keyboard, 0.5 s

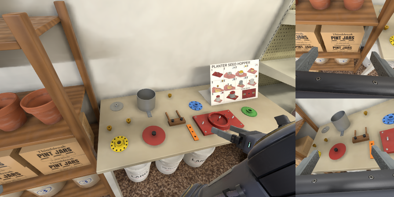R 292 415 312, -48 41 78, 87 36 35, 110. L -459 411 102, -17 57 80, 98 4 18, 110. Base. Camera 1548, 0 64 77, 100 0 0

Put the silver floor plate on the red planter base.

R> a1 L> a1 B 48 -42 5.0
